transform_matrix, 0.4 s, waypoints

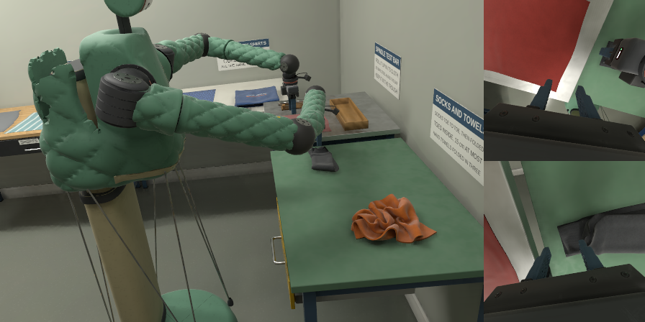R 699 370 869, 0 0 -100, 9 -100 0, 54. L 609 490 987, 1 0 -100, 9 -100 0, 47. Base. Camera 445 -1346 1617, -5 90 -43, 99 0 -11
right matrix: 0.996 0.092 0.000 0.699 0.092 -0.996 -0.002 0.370 0.000 0.002 -1.000 0.869; gripper: 0.054
left matrix: 0.996 0.092 0.007 0.609 0.092 -0.996 -0.001 0.490 0.007 0.002 -1.000 0.987; gripper: 0.047
base: 0.000 0.000 0.000

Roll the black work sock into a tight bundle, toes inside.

right matrix: 0.996 0.091 0.006 0.698 0.091 -0.995 -0.047 0.371 0.002 0.048 -0.999 0.838
left matrix: 0.996 0.092 0.006 0.609 0.092 -0.996 -0.001 0.490 0.006 0.002 -1.000 0.986
